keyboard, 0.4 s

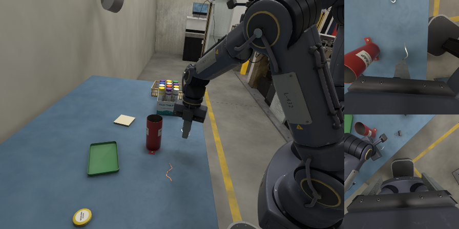R 253 122 648, 0 100 0, 63 0 77, 110. L 88 410 577, -5 99 -9, 95 2 -31, 0. Camera 504, 5 50 87, 100 -9 0

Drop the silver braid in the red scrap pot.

L> a29 r41 w1 k14 e4 j7
